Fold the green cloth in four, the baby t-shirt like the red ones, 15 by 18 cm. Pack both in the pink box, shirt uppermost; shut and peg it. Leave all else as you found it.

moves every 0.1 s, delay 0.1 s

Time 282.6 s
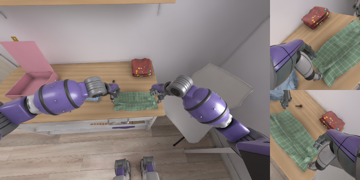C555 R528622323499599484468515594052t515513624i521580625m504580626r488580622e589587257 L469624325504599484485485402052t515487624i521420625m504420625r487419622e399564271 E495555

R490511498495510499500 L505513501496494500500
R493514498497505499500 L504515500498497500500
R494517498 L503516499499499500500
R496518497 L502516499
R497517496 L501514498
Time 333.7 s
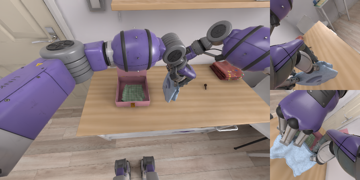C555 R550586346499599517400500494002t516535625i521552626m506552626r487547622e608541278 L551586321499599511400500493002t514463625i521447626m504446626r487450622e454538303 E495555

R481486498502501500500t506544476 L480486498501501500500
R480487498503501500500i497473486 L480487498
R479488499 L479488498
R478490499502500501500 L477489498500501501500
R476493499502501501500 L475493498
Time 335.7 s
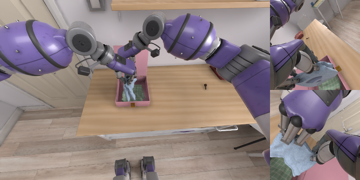C555 R484577343499598522400500495002t515535625i521552626m504552626r487547622e572541306 L485577318500599512400500495002t514463625i521447626m504446626r487450622e394535279 E495555

R465501500 L464501499
R467500500 L466500500e481496477
R469501501 L469500500e484495479
R470501501 L471500501
R473501501 L473501501
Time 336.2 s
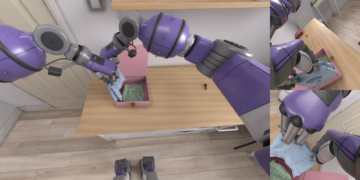C555 R466578343499598522400500495002t515535625i521552626m504552626r487547622e557541309 L467578318500599512400500495002t514463625i521447626m504446626r487451622e385534268 E495555

R475501502 L474502501
R477503504 L477503503
R479505505499500500500 L479505505
R480508507 L480508507
R482509508 L482509508
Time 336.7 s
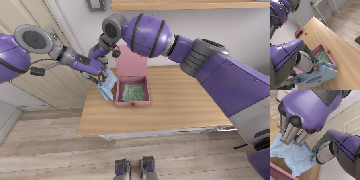C555 R454580345499598521400500495002t515535625i521552626m504552626r487547622e544541310 L455580320500599512400500495002t514463625i521447626m504446626r487451622e381535262 E495555

R489511507499500500500 L488510507
R496511507 L495511506
R500512507499500500500 L499512506
R500512507499500500500 L501513506499500500500
R500514507498500500500 L501514506
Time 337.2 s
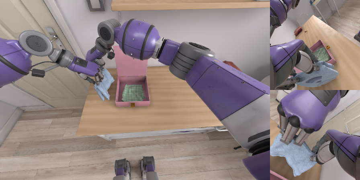C555 R450585348499598519400500495002t515535625i521552626m504552626r487547622e539544309 L450585324499599512400500495002t514463625i521447626m504446626r487451622e382537262 E495555

R501516507498500500500 L501516506499500500500
R505517507498500500500 L504517506499500500500e505504508
R509517506497500500500 L510517505498500500500
R513515505 L513513504
R515510503498501500500e512503500 L515510503
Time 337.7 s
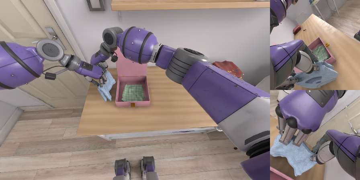C555 R452594351499599514400500495002t515535625i521552626m504552626r487547622e538548308 L453594327500600509400500496002t514463625i521447626m504446626r487451622e385540267 E495555

R517507502 L516507501499500500500
R518505501499500500500 L517505501
R518504501 L518504501499499500500
R518503501498500500500 L519503501499499500500
R518502502 L518502501499500500500
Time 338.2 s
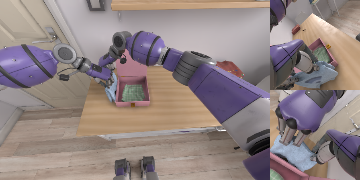C555 R461597352499599513400500495002t515535625i521552626m504552626r487547622e546550308 L462597328500600507400500495002t514463625i521447626m504446626r487451622e390542272 E495555

R517502502 L517501501
R516501502 L516501501
R515501501499500500500 L515500501499500500500
R509500500 L509500500
L503500500
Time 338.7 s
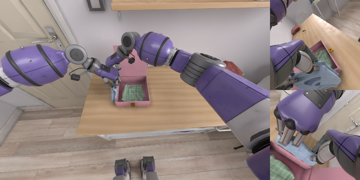C555 R469597353499599511400500495002t515535625i521552626m504552626r487547622e552551307 L470597328500600505400500495002t514463625i521447626m504446626r487451622e394543277 E495555

hold
L500500500
hold
hold
R505502501 L504501500
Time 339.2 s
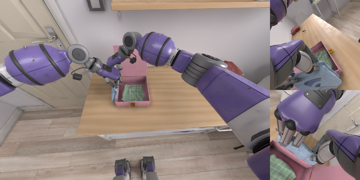C555 R469597353499599510400500495002t515535625i521552626m504552626r487547622e552551307 L471597328500600505400500495002t514463625i521447626m504446626r487451622e394543277 E495555

R509503501499500500500 L509503500e505498506
R512504501499500501500 L512505501500500501500
R513505502499500501500 L512505501
R513506501499500501500 L513505501499500501500
R513506501499500501500 L513505500
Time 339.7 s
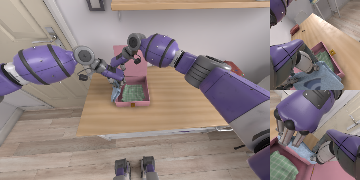C555 R475600353498600509400498495002t515535625i521552626m504552626r487547622e557552306 L476600329499600504400499495002t514463625i521447626m504446626r487451622e397544280 E495555

R514506501499500501500 L514506501499500501500
R515507502499500501500e511501498 L515507501500500502500
R517508502499500501500 L517508501500500502500
R517509502498500501500 L517509501499500501500
R518511501498500501500 L517510501498500501500
